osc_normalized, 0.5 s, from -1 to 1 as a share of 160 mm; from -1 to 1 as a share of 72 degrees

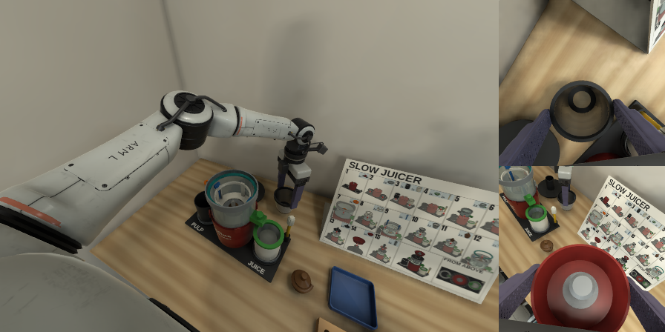R 296 -275 409, 44 36 -82, 64 -77 0, 123. L 589 108 108, 0 0 -100, -72 -69 0, 94. Base. Camera 147 39 585, 70 35 -62, 45 -89 0

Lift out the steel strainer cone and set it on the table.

[0.000, 0.000, 0.000, 0.000, 0.000, 0.000, -0.77, -0.004, 0.004, -0.183, 0.000, 0.000, 0.000, -0.32, 0.000, 0.000, 0.000]
